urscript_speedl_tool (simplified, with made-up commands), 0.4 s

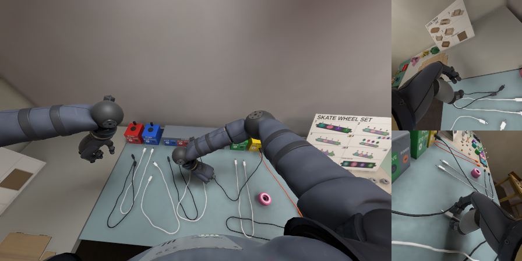R 47 664 259, 2 100 6, 96 0 -28, 25, tips 15 27 124, 24 67 125, 6 66 125, -10 40 66, -22 39 60. L -342 435 254, -1 100 5, 96 0 29, 24, tips 15 -27 124, 23 -66 125, 6 -67 125, -10 -40 66, -21 -39 60. Base. Head -7 50. Camera 680, 0 77 64, 100 0 0

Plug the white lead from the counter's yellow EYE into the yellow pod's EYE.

right: speedl(in_tool([0.020, -0.003, 0.002, 0.00, 0.00, 0.00]), a=5)
right: rq_move(189)
right: set_thumb([0.000, 0.000, 0.000])
right: set_index([0.000, 0.000, 0.000])
right: set_middle([0.000, 0.000, 0.000])
right: set_ring([0.000, 0.000, 0.000])
right: set_little([0.000, 0.000, 0.000])
left: speedl(in_tool([0.000, 0.000, 0.000, 0.00, 0.00, 0.00]), a=5)
left: rq_move(190)
left: set_thumb([0.000, 0.000, 0.000])
left: set_index([0.000, 0.000, 0.000])
left: set_middle([0.000, 0.000, 0.000])
left: set_ring([0.000, 0.000, 0.000])
left: set_little([0.000, 0.000, 0.000])
set_base([0.000, 0.000, 0.000])
set_head([0.00, 0.00])
